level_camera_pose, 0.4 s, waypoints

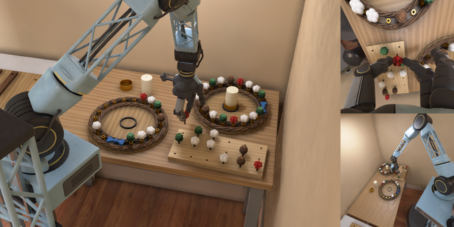R 66 1135 1378, 0 100 0, 46 0 89, 22, tips 0 -23 175, 30 95 176, 0 23 177, -30 97 176. Base. Camera 1271, 1 64 77, 100 -1 0
R517784595500600500546500589022t500500500i500500500m500500500r500500500 B500500500

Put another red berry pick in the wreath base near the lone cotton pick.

R492784601499600500546500589008t500521491m500466485r500498501
